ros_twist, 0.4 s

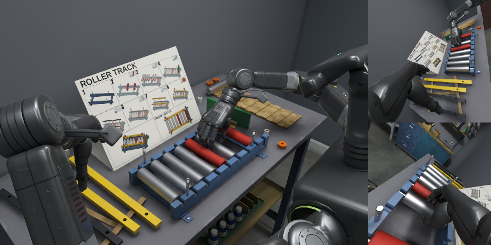R 477 -53 63, -3 13 -99, -3 99 13, 39, tips 15 20 125, 21 73 126, 3 75 125, -13 72 122, -28 70 109. L 447 392 284, 11 -13 -99, -63 76 -17, 96, tips 15 12 123, 21 -106 124, 4 -106 125, -13 -107 122, -28 -104 102. Base. Camera 1 607 693, 57 -60 -56, -72 -70 2

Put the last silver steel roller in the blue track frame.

right_twist: {linear: {x: 0.041, y: -0.056, z: 0.158}, angular: {x: 0.02, y: -0.02, z: -0.39}}
right_gripper: {position: 0.039}
right_thumb: {thumb_x: 0.001, thumb_y: 0.000, thumb_z: 0.000}
right_index: {index_x: 0.000, index_y: 0.002, index_z: 0.000}
right_middle: {middle_x: 0.001, middle_y: -0.008, middle_z: 0.001}
right_ring: {ring_x: 0.000, ring_y: 0.005, ring_z: 0.000}
right_little: {little_x: 0.000, little_y: 0.016, little_z: 0.000}
left_twist: {linear: {x: 0.000, y: 0.000, z: 0.000}, angular: {x: 0.00, y: 0.00, z: 0.00}}
left_gripper: {position: 0.096}
left_thumb: {thumb_x: 0.000, thumb_y: 0.000, thumb_z: 0.000}
left_index: {index_x: 0.000, index_y: 0.000, index_z: 0.000}
left_middle: {middle_x: 0.000, middle_y: 0.000, middle_z: 0.000}
left_ring: {ring_x: 0.000, ring_y: 0.000, ring_z: 0.000}
left_little: {little_x: 0.000, little_y: 0.000, little_z: 0.000}
cmd_vel: {linear: {x: 0.000, y: 0.000}, angular: {z: 0.000}}
